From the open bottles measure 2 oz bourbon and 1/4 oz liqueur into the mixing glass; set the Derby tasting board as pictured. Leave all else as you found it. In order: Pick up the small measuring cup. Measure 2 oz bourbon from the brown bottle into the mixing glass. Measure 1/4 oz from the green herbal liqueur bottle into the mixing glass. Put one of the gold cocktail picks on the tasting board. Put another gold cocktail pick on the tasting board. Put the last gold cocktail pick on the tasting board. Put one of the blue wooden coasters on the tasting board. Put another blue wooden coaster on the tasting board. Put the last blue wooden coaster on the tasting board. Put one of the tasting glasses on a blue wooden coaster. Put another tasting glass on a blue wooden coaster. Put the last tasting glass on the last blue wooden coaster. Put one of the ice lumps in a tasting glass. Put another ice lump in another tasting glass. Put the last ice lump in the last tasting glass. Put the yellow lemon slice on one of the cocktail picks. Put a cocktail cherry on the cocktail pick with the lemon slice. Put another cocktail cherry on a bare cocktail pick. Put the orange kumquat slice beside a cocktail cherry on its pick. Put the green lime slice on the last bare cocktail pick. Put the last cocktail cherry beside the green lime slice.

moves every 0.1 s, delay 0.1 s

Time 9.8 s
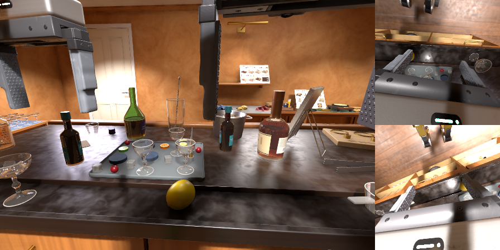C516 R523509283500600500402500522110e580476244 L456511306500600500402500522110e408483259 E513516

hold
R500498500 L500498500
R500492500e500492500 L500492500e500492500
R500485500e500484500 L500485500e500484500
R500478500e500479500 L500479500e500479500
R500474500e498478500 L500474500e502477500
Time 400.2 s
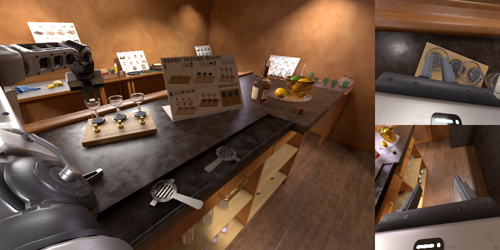C530 R635535269554553565577500436076e612522163 L404563412474587543586500551021e413516316 E548530

L500499500
L500492500
L502484499
L511481492500505500500
L522483484499510500500
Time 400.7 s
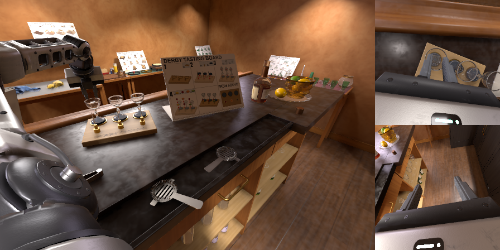C530 R635535269554553565577500436076e612522163 L405559411475587543587500550023e414515316 E548530

L531488478499514500500
L536494474498516500500e489490478
L539498473498517500500e489494480
L539498473498517500500
L539498473497518500500
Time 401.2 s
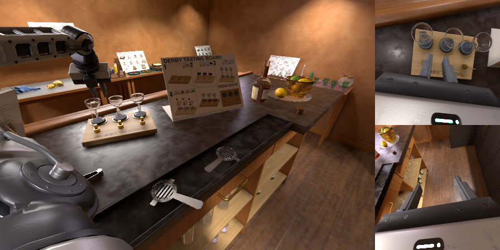C530 R635535269554553565577500436076e612522163 L423555399487587547597502525023e409509305 E548530

L539498472497518500500
L539498472498518500500
L539498472498517500500
L539497473497517499500
L539497473497517499500
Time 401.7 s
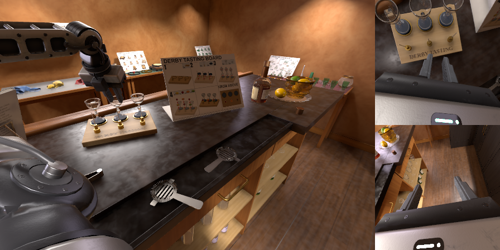C530 R635535269554553565577500436076e612522163 L443553384501589545600503493023e406507298 E548530

L539497472498518500500
L539498472498518500500
L539498472498517500500e499506504
L538498473498517500500
L532498476498515500500
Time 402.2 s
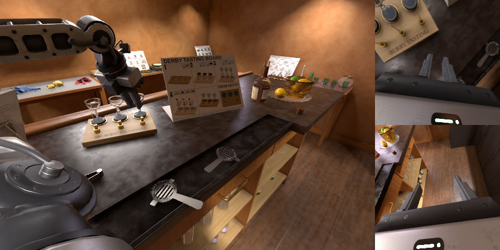C530 R635535269554553565577500436076e612522163 L464552369514591540592503461023e405508297 E548530

L525498481498512500500
L514499489
hold
hold
hold
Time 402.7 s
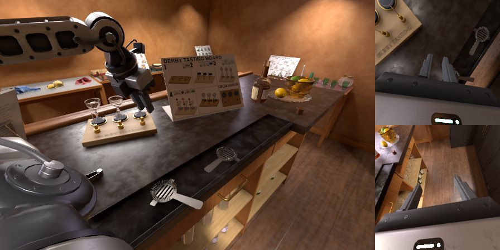C530 R635535269554553565577500436076e612522163 L473551363519592536586502449023e405509299 E548530

hold
hold
L500500500500501500500 B497500500
B493500500
B488500500
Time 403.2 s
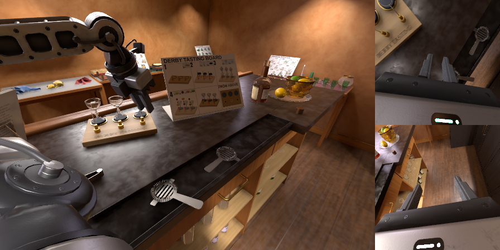C530 R635536269554553565577500436076e612522163 L473552363519592535586502449023e405509299 E548530

B484500499
B479500499
B475500499
B470500500
B465500499
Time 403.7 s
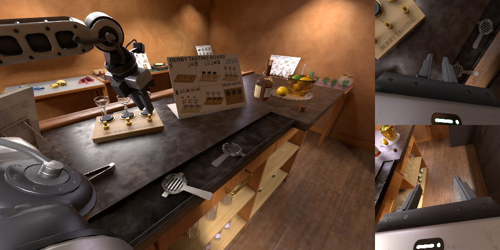C530 R635535269554553565577500436076e613522164 L473551363519592535586502448023e406509300 E548530

B461500499
B457500499
B454500499
B450500499
B446500499
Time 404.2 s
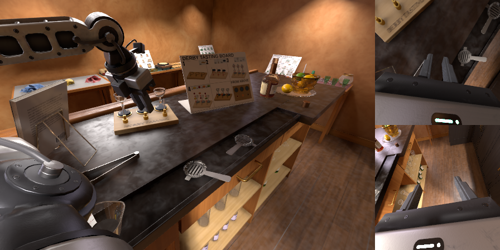C530 R635535269554553565577500436076e614522164 L473551363519592535586502448023e407509301 E548530

B443500498
B440500498
B437500498
B434500499
B432500498
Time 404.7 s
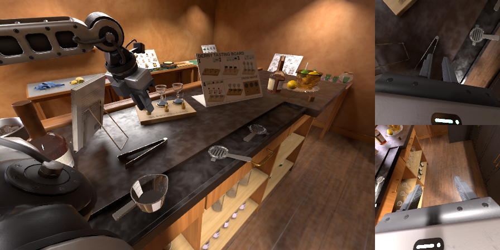C530 R635535269554553565577500436076e615522165 L473551363519592535586502448023e408509302 E548530

B430500498
B428501498
B426501498
B425500498
B424500498
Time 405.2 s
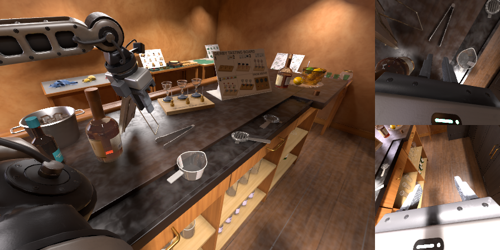C530 R635535269554553565577500436076e615522165 L473552363519592535586502448023e408509302 E548530

B424500498
B424500498
B423500498
B423500498
B424500498
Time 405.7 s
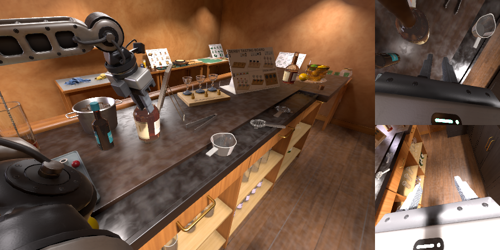C530 R635535269554553565577500436076e615522166 L473551363519592535586502448023e408509302 E548530

B426500498
B427500498
B428500498
B429500498
B431500499
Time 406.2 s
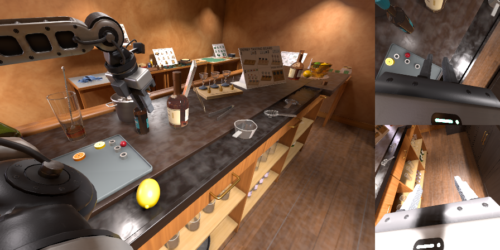C530 R635535269554553565577500436076e615522165 L473551363519591535586502448023e408509302 E548530

B434500499
B437500498
B439500498
B442500498
B446500499
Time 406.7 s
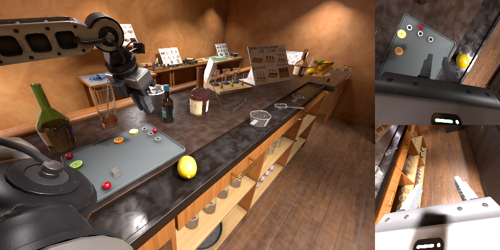C530 R635535269554553565577500436076e614522165 L473551363519591535586502448023e408509302 E548530

B449500499
B453500499
B457500499
B461500499
B465500499
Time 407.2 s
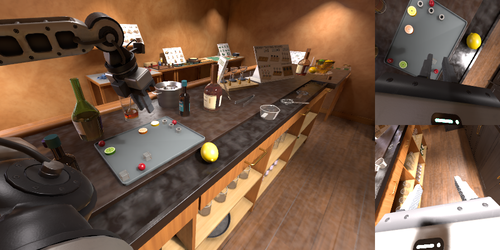C530 R635535269554553565577500436076e614522164 L473551363520591535586502448023e407509301 E548530

B469500499
B474500499
B478500499
B483500500
B488500500
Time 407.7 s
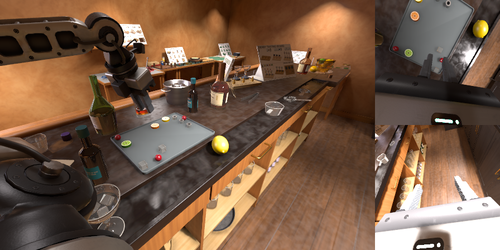C530 R635535269554553565577500436076e613522163 L473551363520591535586502448023e406509300 E548530

B493500500
hold
hold
L501502501500500500517
L504509502500503500500
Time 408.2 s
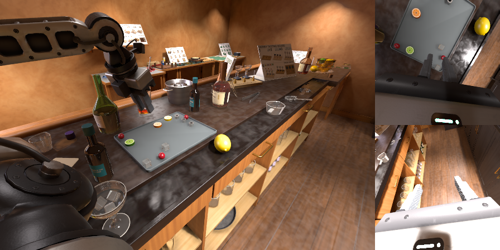C530 R635535269554553565577500436076e612522163 L473551363519591535586502448023e405509299 E548530

L508519505499506500500
L512530508499509500500
L515537510499512500500
L516540511498513500500
L515539511498512500500
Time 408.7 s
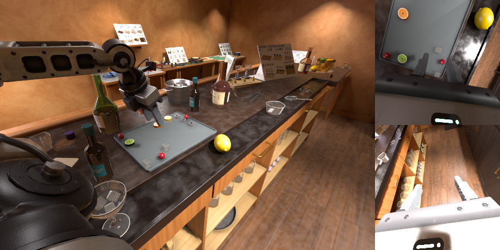C530 R635535269554553565577500436076e612522163 L479565366524592530577501436040e407513305 E548530

L513533508499510500500
L510524505500508500500
L505512503
L501504501
hold
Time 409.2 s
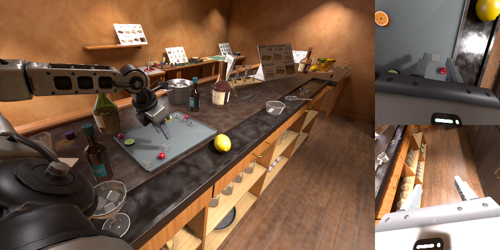C530 R635535269554553565577500436076e612522163 L483578370528593525567500426040e410518313 E548530

hold
hold
L500507500
L500515500500500501500
L500519500
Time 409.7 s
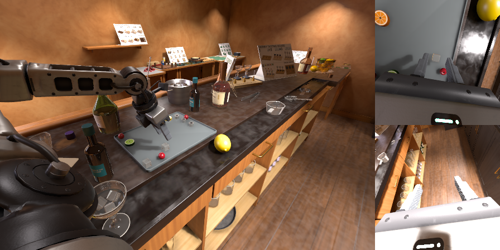C530 R635535269554553565577500436076e612522163 L483580370528593525567500426040e410518314 E548530

L500518500
L499517499
L499515499
L500508500
L500503500
